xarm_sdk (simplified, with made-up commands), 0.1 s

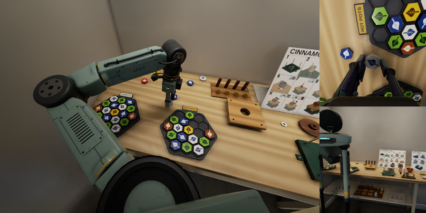R 621 -128 74, 0 1 -100, -88 48 0, 39. Base. Head -10 52. Camera 230 -13 541, 61 -11 -79, -17 -98 0
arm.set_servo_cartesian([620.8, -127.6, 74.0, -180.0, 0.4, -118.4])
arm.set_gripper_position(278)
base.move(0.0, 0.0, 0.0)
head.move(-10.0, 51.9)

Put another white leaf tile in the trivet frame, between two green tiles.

arm.set_servo_cartesian([586.4, -159.9, 69.4, -180.0, 0.0, -132.1])
arm.set_gripper_position(215)
